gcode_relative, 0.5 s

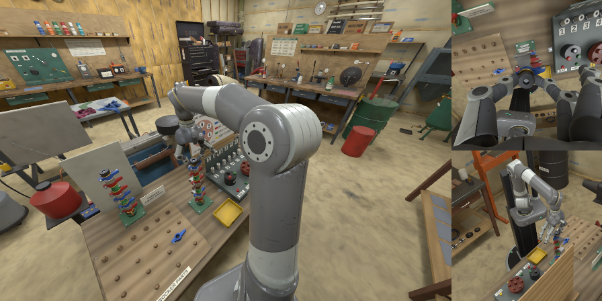R 561 39 326, 0 0 -100, 13 -99 0, 26, tips 0 -26 175, 30 106 171, 0 23 177, -30 106 171. Camera 20 121 770, 73 -33 -60, -41 -91 0

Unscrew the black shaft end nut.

G91 G1 X1.3 Y0.2 Z0.3 A0.0 B-0.1 C54.0 S11.0
M100 (index) 0.0 -4.7 2.8
M100 (ring) 0.0 -4.7 2.8
